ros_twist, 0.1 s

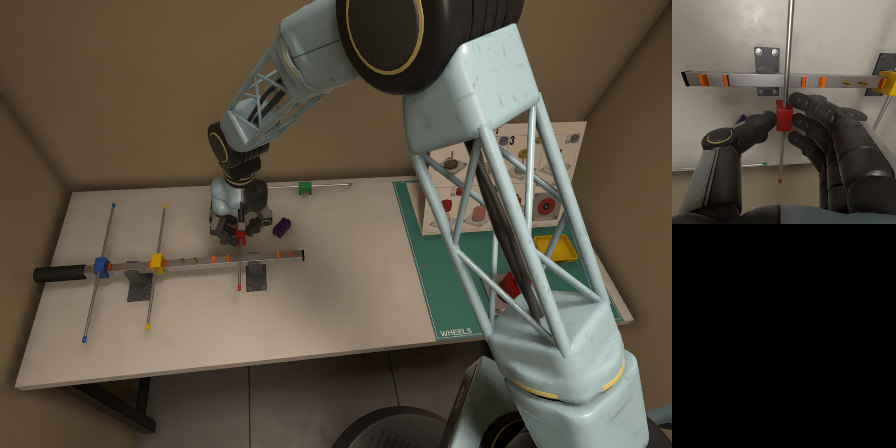R 715 -202 136, 8 6 -100, 80 59 10, 18, tips 0 -21 176, 30 14 177, 0 20 178, -30 17 177. Base. Camera 314 187 929, 23 -53 -81, -87 -49 8

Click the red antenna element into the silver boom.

twist: {linear: {x: 0.021, y: 0.125, z: -0.009}, angular: {x: 0.00, y: 0.00, z: 0.00}}
gripper: {position: 0.003}
thumb: {thumb_x: 0.000, thumb_y: 0.000, thumb_z: 0.000}
index: {index_x: 0.000, index_y: 0.000, index_z: 0.000}
middle: {middle_x: 0.000, middle_y: 0.000, middle_z: 0.000}
ring: {ring_x: 0.000, ring_y: 0.000, ring_z: 0.000}
cmd_vel: {linear: {x: 0.000, y: 0.000}, angular: {z: 0.00}}
